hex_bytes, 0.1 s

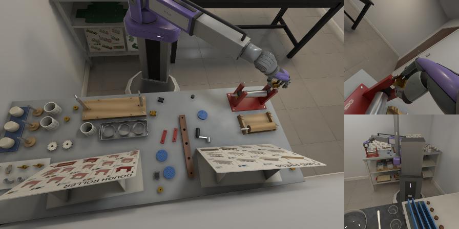R 605 680 527, 27 95 -14, 96 -25 14, 18, tips 16 32 121, 21 65 123, 4 65 123, -13 83 120, -27 84 106. Base. Camera 1705, 6 90 43, 100 -7 0

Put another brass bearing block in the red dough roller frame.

7F58018087FC88C7EBF80800800800800800800800800800800800800800800800800800800
